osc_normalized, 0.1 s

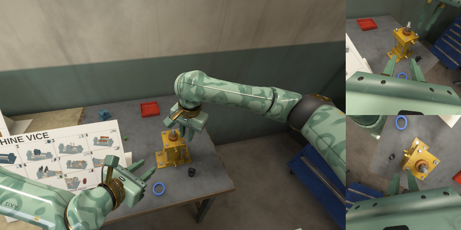R 441 -139 200, 0 0 -100, 71 70 0, 21. L 366 15 175, 62 -62 -49, -70 -71 0, 36. Base. Head -13 44. Camera 127 -18 621, 71 -16 -69, -22 -98 0

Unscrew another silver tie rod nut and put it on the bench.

[0.016, 0.016, -0.022, -0.004, 0.002, -0.109, 0.61, 0.000, 0.000, 0.000, 0.000, 0.000, 0.000, 0.34, 0.000, 0.000, 0.000, 0.000, 0.000]
